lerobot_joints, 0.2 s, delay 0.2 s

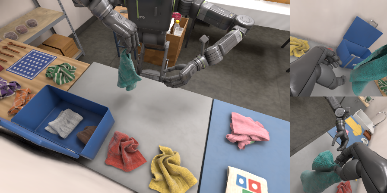R joints 113 8 -81 47 126 -87 -48, 538 28 1168, 0 0 -100, -8 100 0, 1, tips 16 42 123, 20 58 126, 4 57 125, -13 51 122, -28 54 109. L joints 80 68 -78 101 127 -26 31, 538 191 1046, 0 -92 -40, -100 0 0, 31, tips 15 -24 125, 21 -70 126, 4 -70 126, -13 -71 122, -28 -73 109. Torso joints 262. Base. Camera 969 207 1514, -53 -14 -84, -25 97 0
{"right_j1.pos": 113.5, "right_j2.pos": 8.1, "right_j3.pos": -81.5, "right_j4.pos": 47.1, "right_j5.pos": 126.0, "right_j6.pos": -87.2, "right_j7.pos": -48.2, "right_grip.pos": 1, "right_thumb_x.pos": 16.1, "right_thumb_y.pos": 42.1, "right_thumb_z.pos": 122.6, "right_index_x.pos": 20.4, "right_index_y.pos": 58.3, "right_index_z.pos": 125.7, "right_middle_x.pos": 4.0, "right_middle_y.pos": 57.1, "right_middle_z.pos": 125.3, "right_ring_x.pos": -12.9, "right_ring_y.pos": 51.4, "right_ring_z.pos": 122.0, "right_little_x.pos": -28.0, "right_little_y.pos": 53.6, "right_little_z.pos": 109.5, "left_j1.pos": 80.4, "left_j2.pos": 68.2, "left_j3.pos": -77.9, "left_j4.pos": 101.3, "left_j5.pos": 126.7, "left_j6.pos": -26.3, "left_j7.pos": 30.6, "left_grip.pos": 32, "left_thumb_x.pos": 14.7, "left_thumb_y.pos": -23.7, "left_thumb_z.pos": 124.7, "left_index_x.pos": 21.3, "left_index_y.pos": -69.8, "left_index_z.pos": 125.9, "left_middle_x.pos": 4.0, "left_middle_y.pos": -69.9, "left_middle_z.pos": 125.6, "left_ring_x.pos": -12.8, "left_ring_y.pos": -70.6, "left_ring_z.pos": 121.8, "left_little_x.pos": -27.7, "left_little_y.pos": -72.6, "left_little_z.pos": 109.0, "t1.pos": 261.6, "forward.pos": 0.0, "left.pos": 0.0, "turn_left.pos": 0.0}

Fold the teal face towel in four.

{"right_j1.pos": 113.5, "right_j2.pos": 8.1, "right_j3.pos": -81.5, "right_j4.pos": 47.1, "right_j5.pos": 126.0, "right_j6.pos": -87.2, "right_j7.pos": -48.2, "right_grip.pos": 0, "right_thumb_x.pos": 17.7, "right_thumb_y.pos": 62.0, "right_thumb_z.pos": 113.5, "right_index_x.pos": 19.8, "right_index_y.pos": 43.2, "right_index_z.pos": 119.8, "right_middle_x.pos": 4.5, "right_middle_y.pos": 49.6, "right_middle_z.pos": 121.6, "right_ring_x.pos": -12.9, "right_ring_y.pos": 51.5, "right_ring_z.pos": 121.9, "right_little_x.pos": -28.0, "right_little_y.pos": 53.5, "right_little_z.pos": 109.5, "left_j1.pos": 80.4, "left_j2.pos": 68.2, "left_j3.pos": -77.9, "left_j4.pos": 101.3, "left_j5.pos": 126.7, "left_j6.pos": -26.3, "left_j7.pos": 30.5, "left_grip.pos": 33, "left_thumb_x.pos": 14.9, "left_thumb_y.pos": -24.2, "left_thumb_z.pos": 124.8, "left_index_x.pos": 21.3, "left_index_y.pos": -69.9, "left_index_z.pos": 125.9, "left_middle_x.pos": 4.0, "left_middle_y.pos": -70.0, "left_middle_z.pos": 125.6, "left_ring_x.pos": -12.7, "left_ring_y.pos": -70.6, "left_ring_z.pos": 121.8, "left_little_x.pos": -27.7, "left_little_y.pos": -72.0, "left_little_z.pos": 109.0, "t1.pos": 261.6, "forward.pos": 0.0, "left.pos": 0.0, "turn_left.pos": 0.0}
